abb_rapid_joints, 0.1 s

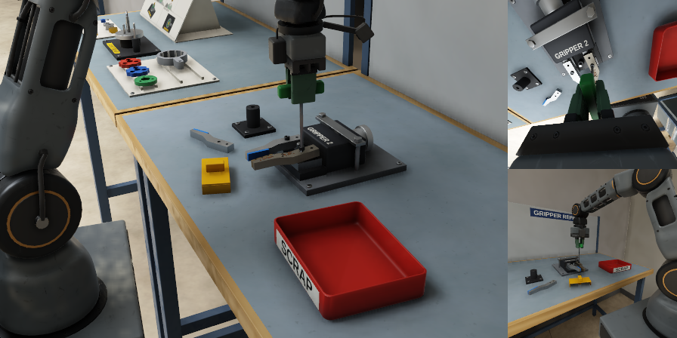R joints -21 16 92 0 72 -156, 485 162 160, 1 0 -100, -5 -100 0, 15. Torso joints 421. Base. Camera 177 -724 509, 22 86 -46, 96 -26 -3
MoveAbsJ [-21.0,16.1,91.7,-0.3,71.6,-156.1], vmax, fine, tool0;
g_MoveTo 15.2;
Set_torso [421.4];
Set_base [0.0,0.0,0.0];

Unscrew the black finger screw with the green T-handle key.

MoveAbsJ [-20.9,16.1,91.8,-0.1,71.4,-169.2], vmax, fine, tool0;
g_MoveTo 0.0;
